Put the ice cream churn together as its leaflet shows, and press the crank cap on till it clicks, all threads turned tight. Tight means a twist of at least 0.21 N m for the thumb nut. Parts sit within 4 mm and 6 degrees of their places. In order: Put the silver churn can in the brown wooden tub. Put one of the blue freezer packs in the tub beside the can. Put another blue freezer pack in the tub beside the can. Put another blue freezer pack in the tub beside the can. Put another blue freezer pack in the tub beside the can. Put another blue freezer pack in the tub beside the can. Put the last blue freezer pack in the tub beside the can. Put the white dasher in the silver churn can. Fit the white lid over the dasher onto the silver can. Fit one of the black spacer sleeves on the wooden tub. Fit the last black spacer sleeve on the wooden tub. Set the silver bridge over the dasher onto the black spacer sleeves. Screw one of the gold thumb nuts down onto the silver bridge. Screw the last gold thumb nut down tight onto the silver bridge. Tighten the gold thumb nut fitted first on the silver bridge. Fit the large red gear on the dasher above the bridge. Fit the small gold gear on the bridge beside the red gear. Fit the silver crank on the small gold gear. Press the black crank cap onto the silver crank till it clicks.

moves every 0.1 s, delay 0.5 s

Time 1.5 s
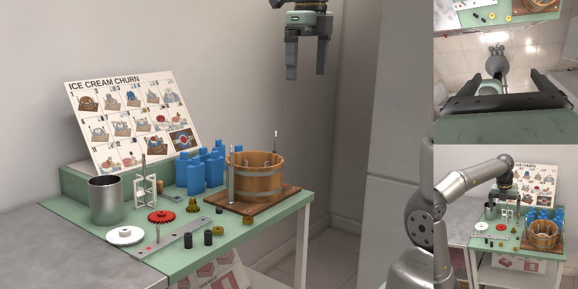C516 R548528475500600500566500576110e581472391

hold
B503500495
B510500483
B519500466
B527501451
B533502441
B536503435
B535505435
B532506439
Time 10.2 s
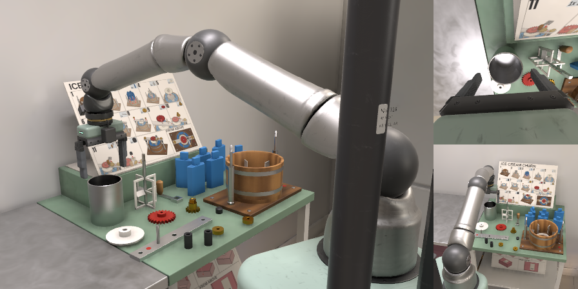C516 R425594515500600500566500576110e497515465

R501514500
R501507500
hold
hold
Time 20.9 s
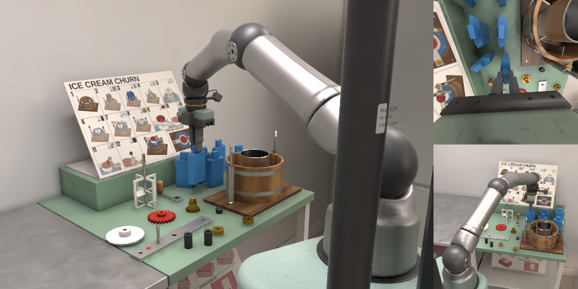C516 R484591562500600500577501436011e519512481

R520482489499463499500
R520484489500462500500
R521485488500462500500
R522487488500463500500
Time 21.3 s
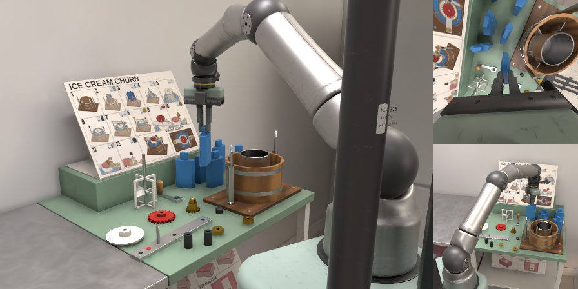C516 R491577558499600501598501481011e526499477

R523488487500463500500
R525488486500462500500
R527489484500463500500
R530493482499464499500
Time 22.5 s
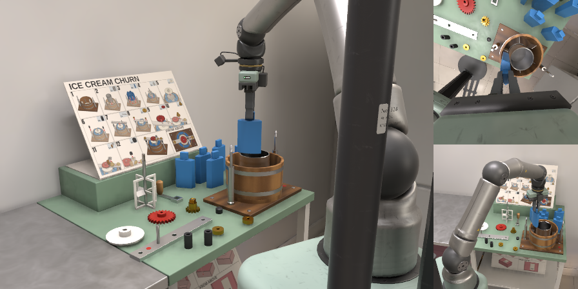C516 R524565540500600500519500598011e554474461

hold
R500510500
R500521499500500499500
R500530500
R499536500
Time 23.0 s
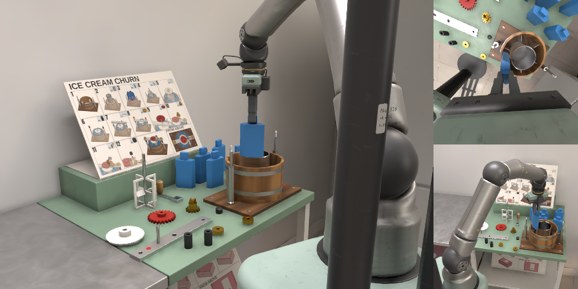C516 R524566540500600500519500598011e554474461

R500540500
R500540500
R500535500
R500529500
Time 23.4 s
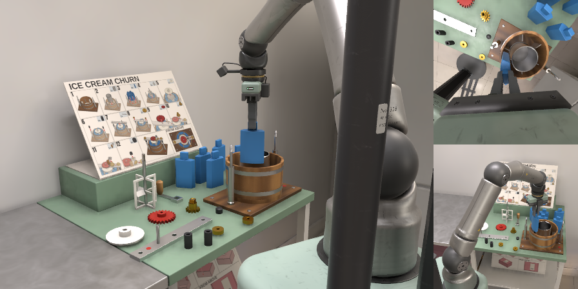C516 R524574540501600500519500598011e553476464

R500519499
R500511500
R500504500
hold
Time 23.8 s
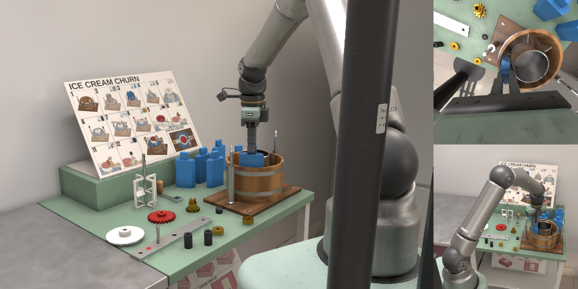C516 R524590540501600500519500598011e552481469

hold
R500500500500500500510
R500500500500500500506
hold
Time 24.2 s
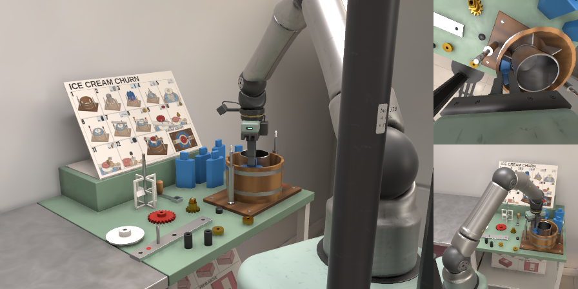C516 R524597540501600500519500598011e551484473

hold
hold
hold
R500494500
R500483500
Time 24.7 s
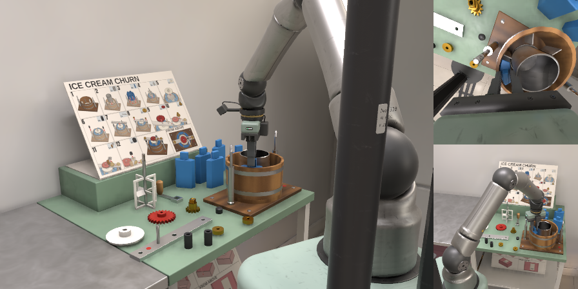C516 R524597540501600500519500598017e551484473

R495474508501503500500
R486472521501508501500
R478480533501514501509
R473490541501520502500
R470498544501523503511
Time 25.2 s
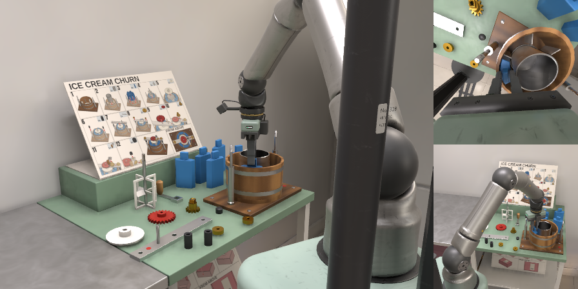C516 R524595540501600500519500598017e551484472

R470504545502525503500
R471508543502524502506
R472512543502521502500
R477515536501515502500
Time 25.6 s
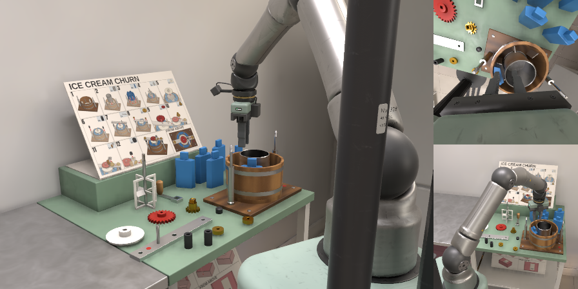C516 R517585550499600501534499594026e549485473

R484517523501508502500
R492513512501503501500
hold
R499501501
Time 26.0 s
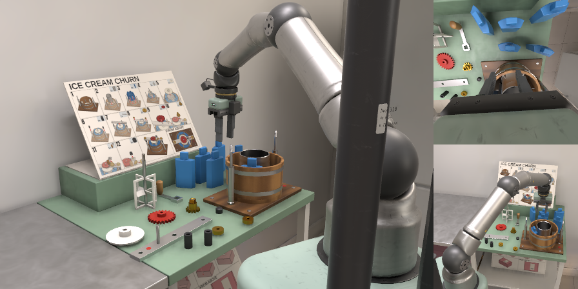C516 R502588572496600504569499573044e536508487

hold
hold
hold
R501511501500501500500
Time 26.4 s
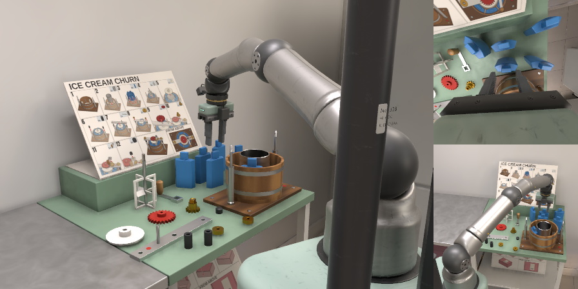C516 R497593578495600505574500567044e533521492

R501522501500502500500
R501525500
R500520500
R500511500
hold
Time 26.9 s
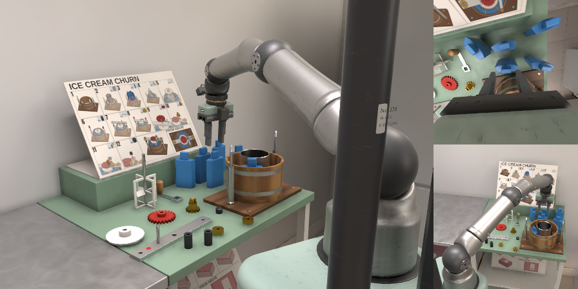C516 R497593578495600505574500567044e533521492

hold
R500500500500500500468
hold
hold
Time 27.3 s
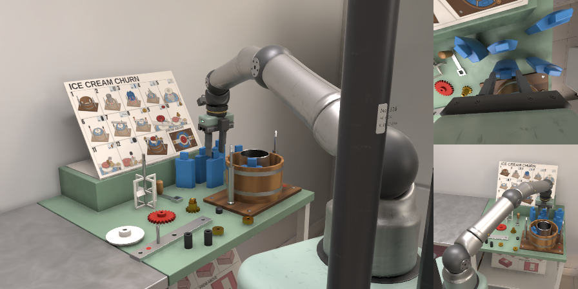C516 R497603579495600505575500566044e532525493

hold
hold
hold
R500488500
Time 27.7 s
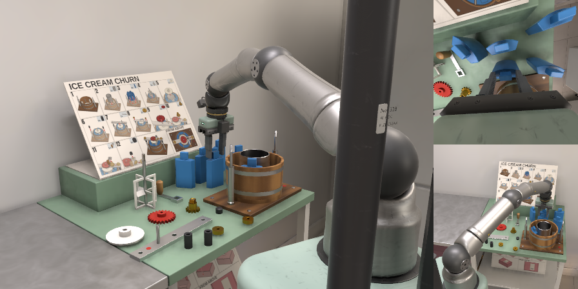C516 R497603579495600505575500566026e532525493

R500475500
R500462500
R500454500500502500500
R503453498500511500500
R506457496500521500500
R508465493500529500500
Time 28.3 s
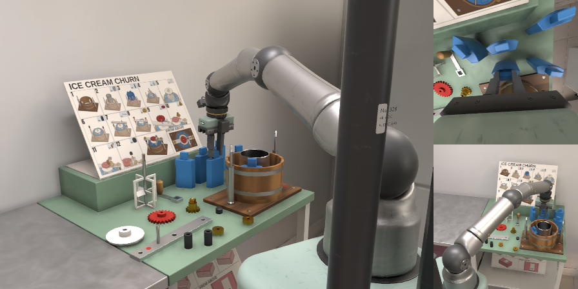C516 R497602579495600505575500566025e532524493

R511472491500534500500
R513478490500536500500
R514481489500536500500
R514484488500536500500
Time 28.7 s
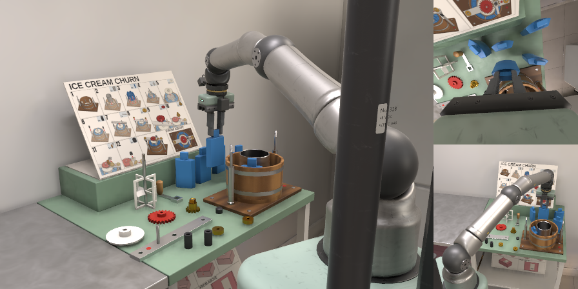C516 R498583578496600506580500560025e533518491

R515486488500536500500
R516489488499536500500
R516490488499536500500
R515492487500536500500
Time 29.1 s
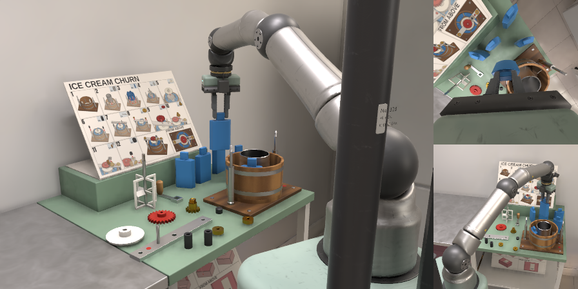C516 R502570575499600507599500515025e533507485

R516492487500537500500
R517493487500537500500
R516495486500536500500
R516495486500536500500
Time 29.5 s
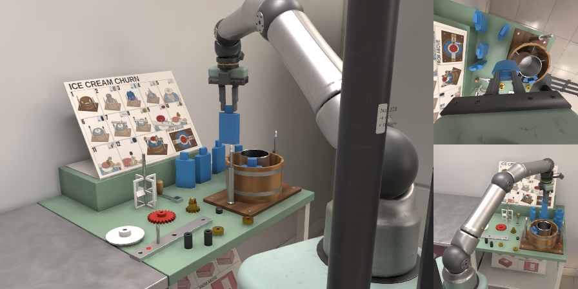C516 R509564570503600506592500460025e534498479

R517496485500536500500
R518498485500536499500
R518499484499536500500
R519500483499536500500
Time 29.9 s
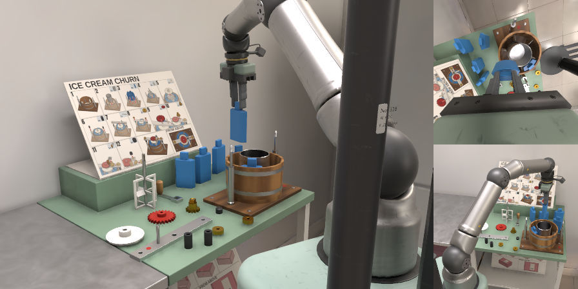C516 R517560563506600504550500413025e533490473

R522501482500536500500
R523505480500535500500
R523509481500532500500
R518513485500520499500
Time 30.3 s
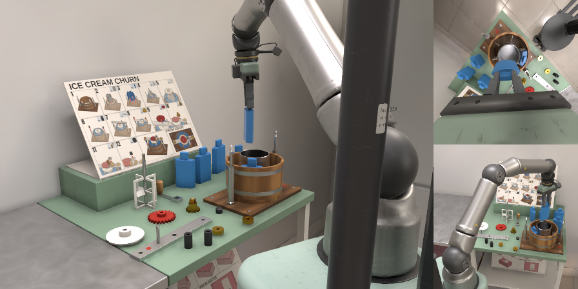C516 R524559558507600501503501400025e533486469

R511515490500508499500
R505510495
hold
R501499500500500500500
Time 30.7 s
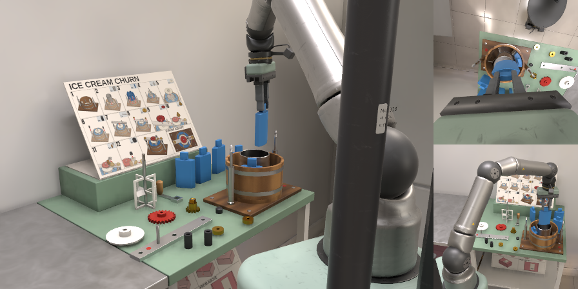C516 R534560550505600497450500413025e534482463

hold
R500502500
R500510500
R500520499
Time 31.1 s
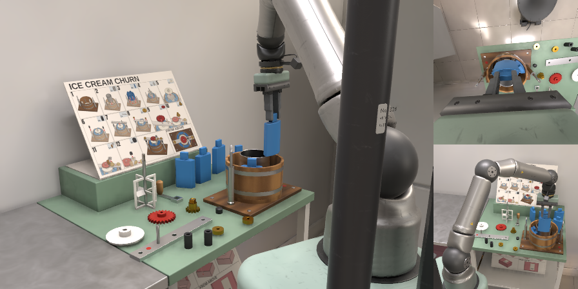C516 R539566545506600496435500424025e534480461

R501530499
R500536500
R500539500
R500539500
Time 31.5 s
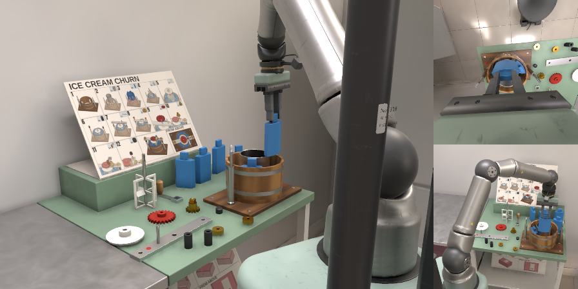C516 R540567545505600496434500424025e534480462

R500536500
R500530500
R500519499
R500510499
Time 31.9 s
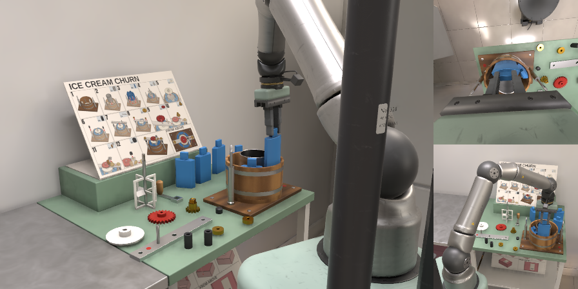C516 R540579545506600495435500424025e532483465

R500504500
hold
hold
R500501500500500500510
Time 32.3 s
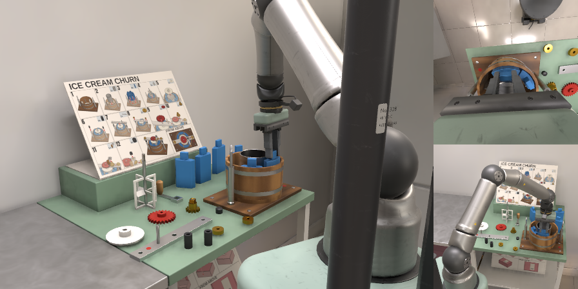C516 R540595545506600495435500424025e530489470

R500501500500500500509
hold
hold
hold
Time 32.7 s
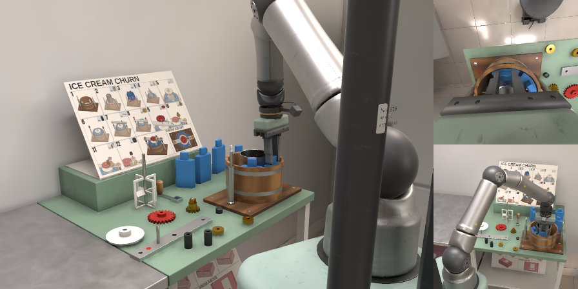C516 R540597545505600495435500424025e530490471

hold
R500498500
R500488500
R499478502500498500500
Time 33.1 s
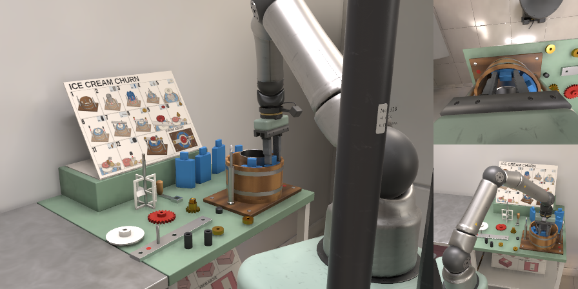C516 R540597545505600495435500424034e530490471

R495475511501489501500
R492478521502478502500
R490485525502469503500
R489492524502465503500
R490497523503464502500
R491498522504463502503
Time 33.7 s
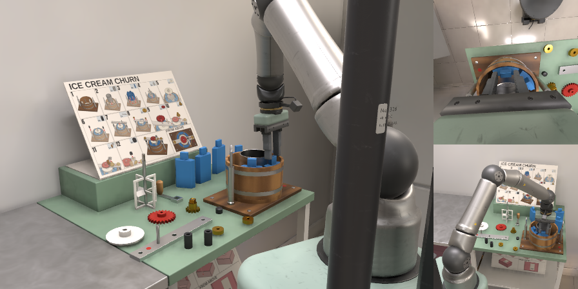C516 R540592545505600496436500424034e531488470

R492498520504463502500
R492499520504463501500
R491501519504463500500
R491501519505464500500
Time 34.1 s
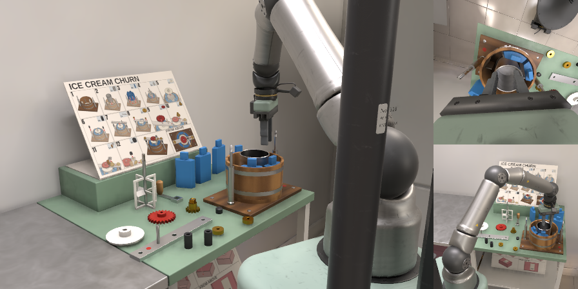C516 R535585555502600500474501404034e535489472

R492500519506464499500
R493501519506463498504
R492502518506463498500
R492502519506464498500
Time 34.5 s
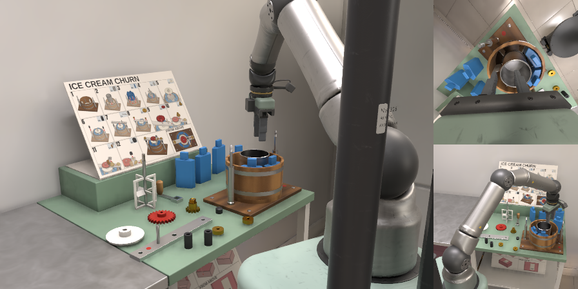C516 R531585564498600506530506405037e539492477

R491502520506464497500
R491503520507464496503
R491504521508464496500
R490504522508464496500
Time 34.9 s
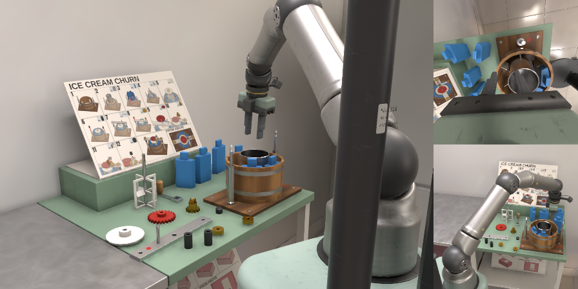C516 R527585572495599512577512437041e543496481

R490507525507465495500
R489509526507468495500
R491512522506478497500
R493513515503490498500
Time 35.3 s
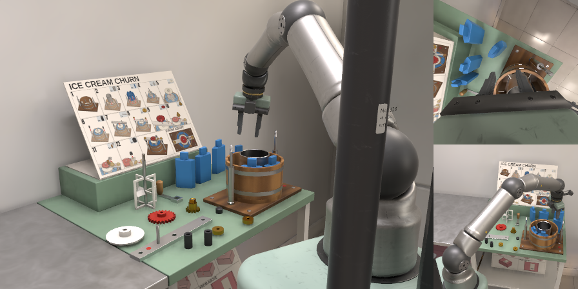C516 R523586581491598517599511489044e546502486

R496508508501497499500
hold
hold
R500500500
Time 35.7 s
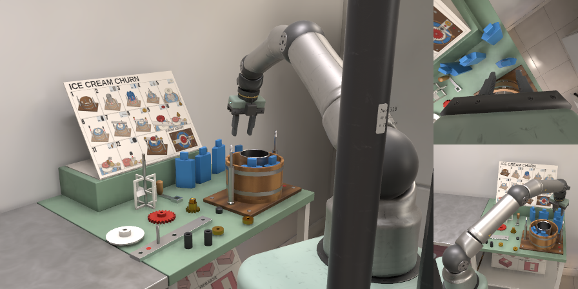C516 R518590593487596523589502545044e548516494

R500503500
R500512500
R501521501
R500523501
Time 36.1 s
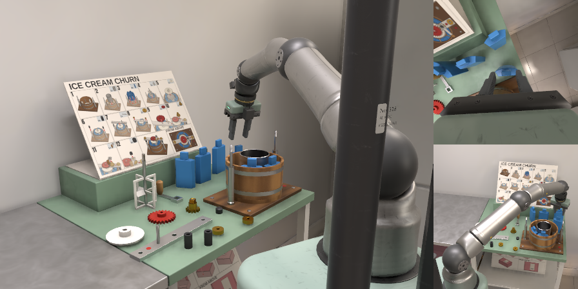C516 R516592596486596524587500550044e547520496

R500519500
R500511500
hold
hold
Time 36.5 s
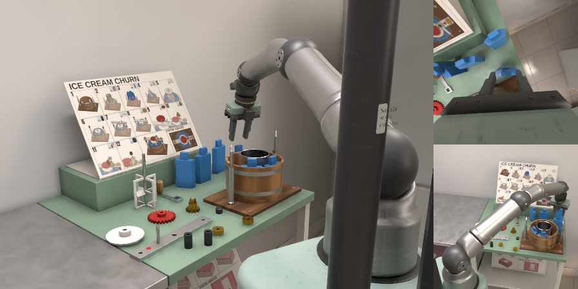C516 R516595596486596524587500550044e547521496

R500500500500500500468
hold
hold
hold
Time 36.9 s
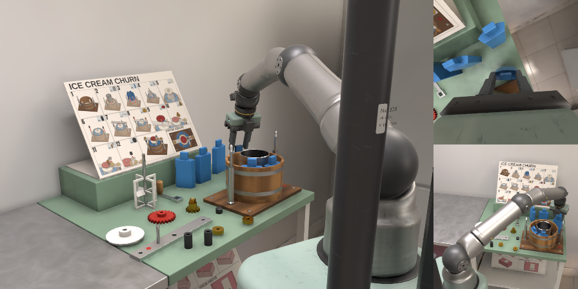C516 R516603596486596524587500550044e546524497

hold
hold
R500488500
R500475500500501500500
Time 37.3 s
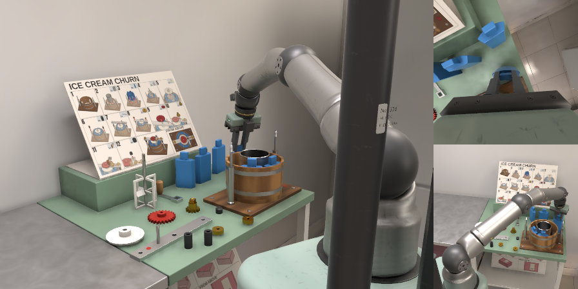C516 R517603596486596524587500550025e547525497

R502461497500506500500
R504454494500512500500
R508450488500519500500
R510452482500524500500
R513456475500527500500
R517461470500527500500
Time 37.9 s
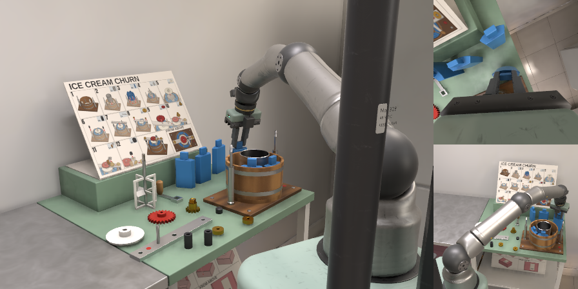C516 R517598596487596524587500549025e546522496

R520468465500525500500
R520478463499521500500e503463467
R515495471499513500500
R508508484499505500500
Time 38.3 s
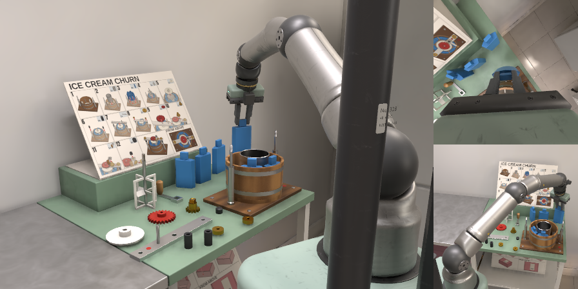C516 R521574590495596527598500518025e545501485

R503510493
R501503498500500499500
hold
R499500500500500500500
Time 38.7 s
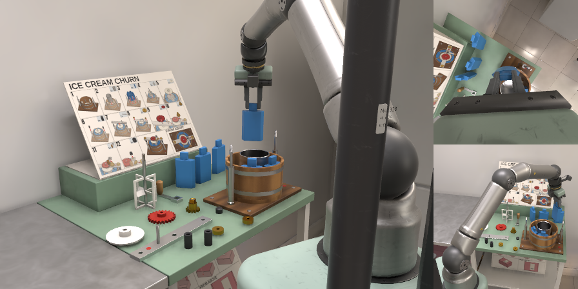C516 R528563576503596528599501486025e545487474

R500502500
R500510500
R499520501
R499530501
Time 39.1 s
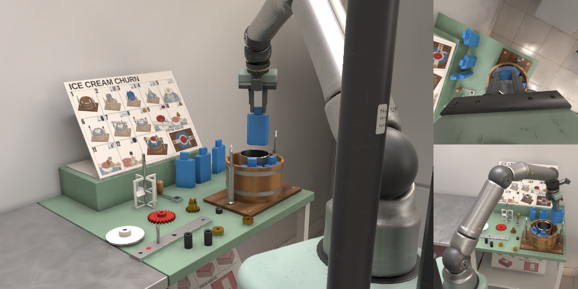C516 R531565572505596527598500481025e545484471

R500536501
R500540500
R500540500
R500536499
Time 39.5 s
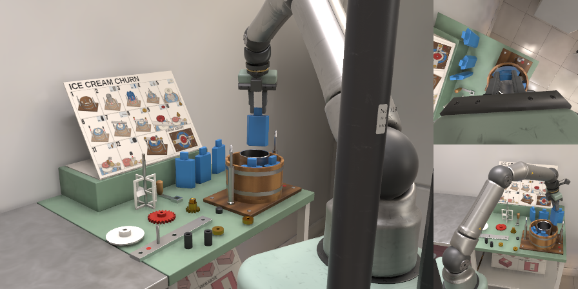C516 R531567572505596527598500481025e545484471

R500529500
R500520500
R501511500
hold
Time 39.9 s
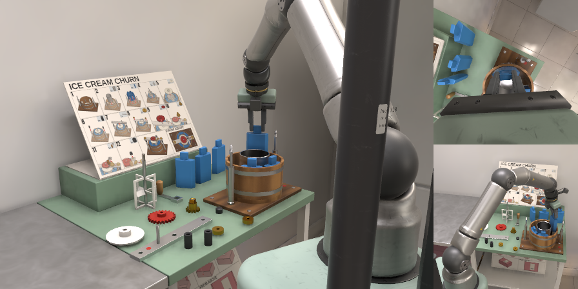C516 R531583572505596527598500481025e544489476

hold
R500501500
hold
R500501500500500500510
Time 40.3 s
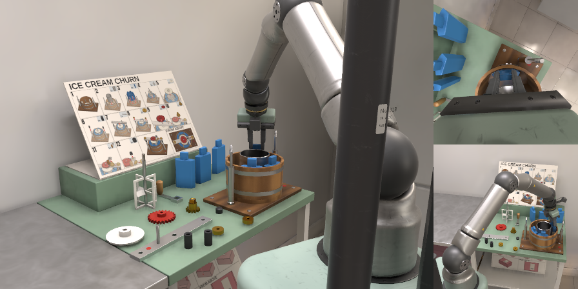C516 R530596572505596527598500481025e542495480

R500501500500500500509
hold
hold
hold
hold
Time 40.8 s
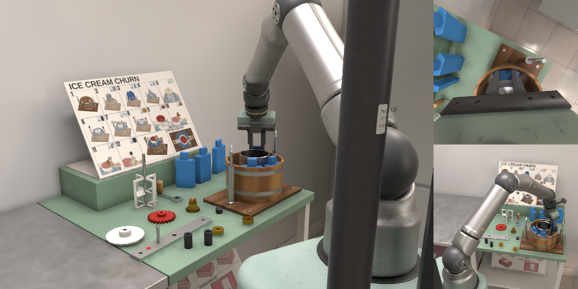C516 R531597572505596527598500481036e542495480

R500498500
R500488500
R497478500
R483474501
R467476503500501500503
R455483505
R451492505500501500505
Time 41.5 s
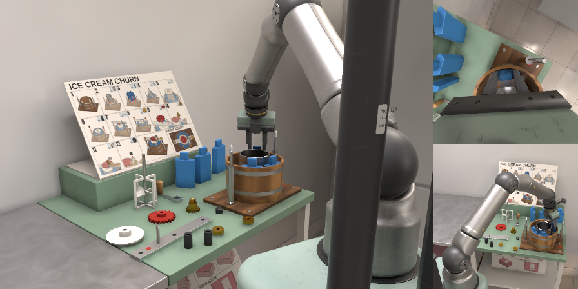C516 R531596572505596527598500481034e542494479

R448499505500502500500
R448502505500502500509
R448504506500502500500
R449507506500502500500
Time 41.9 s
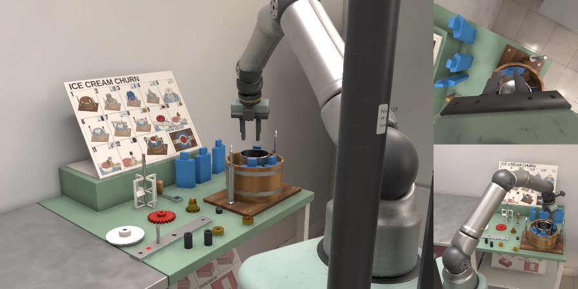C516 R523586573505596527598500480034e539492477

R450510505
R453513504500501500500
R465514504
R478514502
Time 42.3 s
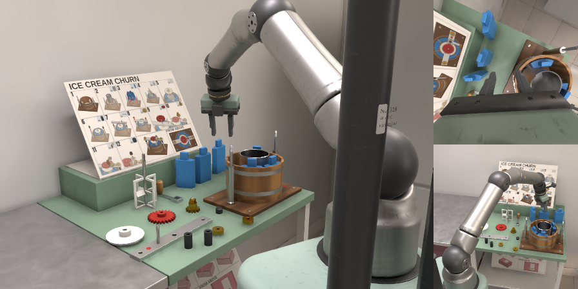C516 R500585574506596527598500478043e528500478

R491508501
hold
hold
R500500500
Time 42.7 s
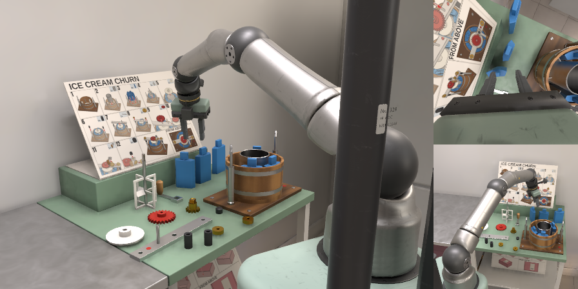C516 R478589576507596526597500476043e516517482

hold
hold
R500511501
R500522501
